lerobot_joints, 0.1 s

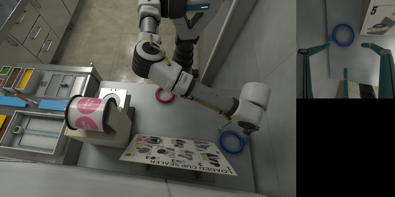R joints 110 5 -106 73 -73 71 8, 575 165 124, 5 14 -99, -55 -82 -14, 119, tips 0 -66 200, 57 33 200, -57 33 199. Torso joints 249. Base. Camera 775 -165 887, -41 -9 -91, -2 100 -9
{"j1.pos": 109.8, "j2.pos": 5.3, "j3.pos": -106.4, "j4.pos": 73.2, "j5.pos": -72.8, "j6.pos": 70.9, "j7.pos": 8.3, "grip.pos": 68, "thumb_x.pos": 0.0, "thumb_y.pos": -65.7, "thumb_z.pos": 199.6, "index_x.pos": 57.1, "index_y.pos": 33.2, "index_z.pos": 199.7, "middle_x.pos": -56.9, "middle_y.pos": 32.8, "middle_z.pos": 199.4, "t1.pos": 249.0, "forward.pos": 0.0, "left.pos": 0.0, "turn_left.pos": 0.0}

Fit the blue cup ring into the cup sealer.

{"j1.pos": 106.1, "j2.pos": -2.4, "j3.pos": -107.3, "j4.pos": 58.0, "j5.pos": -72.3, "j6.pos": 75.9, "j7.pos": -9.7, "grip.pos": 68, "thumb_x.pos": 0.0, "thumb_y.pos": -65.5, "thumb_z.pos": 199.6, "index_x.pos": 57.4, "index_y.pos": 33.4, "index_z.pos": 199.7, "middle_x.pos": -56.9, "middle_y.pos": 32.9, "middle_z.pos": 199.2, "t1.pos": 249.0, "forward.pos": -0.1, "left.pos": -0.1, "turn_left.pos": 0.0}
